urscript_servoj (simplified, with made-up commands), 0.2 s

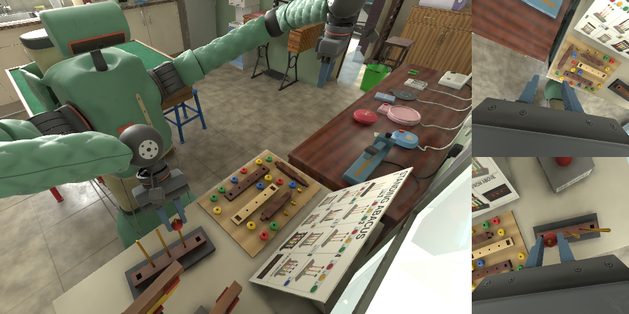R joints 139 50 -124 135 -87 76 96, 593 -211 175, 35 -12 -93, -32 -95 0, 27. L joints 123 54 -95 99 113 -108 48, 716 330 364, 0 0 -100, 0 -100 0, 44. Torso joints 450. Camera 876 -355 675, -41 58 -70, 81 58 0
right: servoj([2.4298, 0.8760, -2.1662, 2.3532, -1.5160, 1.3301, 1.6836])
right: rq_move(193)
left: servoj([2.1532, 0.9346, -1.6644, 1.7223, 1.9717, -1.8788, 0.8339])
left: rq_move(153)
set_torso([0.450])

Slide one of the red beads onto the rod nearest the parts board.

right: servoj([2.3696, 0.8698, -2.2058, 2.3800, -1.6134, 1.2889, 1.7401])
right: rq_move(254)
left: servoj([2.1520, 0.9348, -1.6650, 1.7226, 1.9709, -1.8776, 0.8336])
set_torso([0.451])
